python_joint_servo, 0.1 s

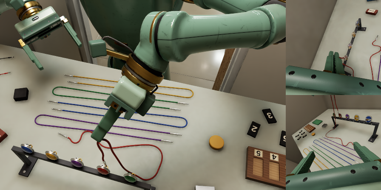R joints 69 43 -46 138 -137 70 9, 462 -26 190, 41 80 -45, 85 -51 -13, 110. L joints 126 52 -92 96 -109 68 -55, 668 225 276, 65 -34 -68, -76 -24 -60, 3. Torso joints 194. Camera 843 385 699, -54 -23 -81, -39 92 0
right.servo_j([1.198, 0.747, -0.808, 2.417, -2.396, 1.229, 0.165])
right.gripper.move(0.110)
left.servo_j([2.196, 0.916, -1.599, 1.671, -1.908, 1.195, -0.956])
left.gripper.move(0.003)
torso.move(0.194)

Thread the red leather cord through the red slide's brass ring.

left.servo_j([2.192, 0.915, -1.599, 1.666, -1.907, 1.191, -0.959])
left.gripper.move(0.004)
